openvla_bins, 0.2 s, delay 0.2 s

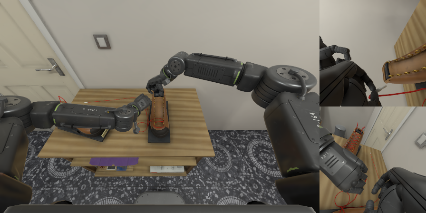R -26 -55 575, -5 76 65, -85 -37 37, 6, tips 15 26 90, 15 53 92, 5 36 62, -8 34 56, -18 33 50. L -86 -19 608, -25 -12 96, -82 55 -14, 0, tips 15 -31 90, 16 -44 92, 6 -37 57, -8 -34 51, -18 -33 46. Base. Head 0 50. Camera 713, 0 -64 -77

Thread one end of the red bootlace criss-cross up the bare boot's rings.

135 132 132 137 141 150 18 128 128 128 128 128 128 128 128 128 128 128 128 128 128 128 127 129 132 112 135 104 0 128 128 128 128 128 128 128 128 128 128 128 128 128 128 128 128 128 128 128 128
